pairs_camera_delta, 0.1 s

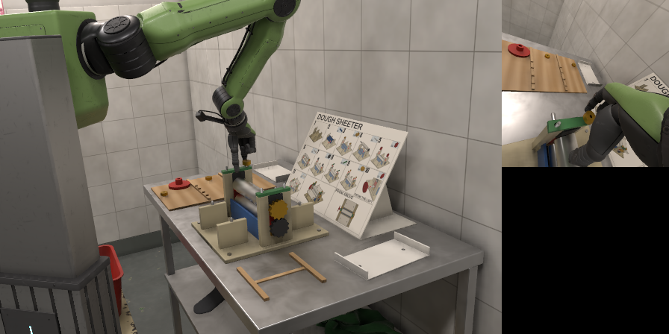R -28 -11 1315, 8 96 28, 29 -29 91, 48, tips 15 4 124, 18 91 125, 6 43 74, -10 41 66. Base. Camera 533, -6 -96 -28

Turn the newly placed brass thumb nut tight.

position x=+13 y=+4 z=-7 rotation rx=+1.3 ry=+2.8 rz=-1.0 grip=+1 thumb thumb_x=+0 thumb_y=+1 thumb_z=+0 index index_x=-4 index_y=+2 index_z=+0 middle middle_x=+0 middle_y=+0 middle_z=-1 ring ring_x=+0 ring_y=+0 ring_z=-1
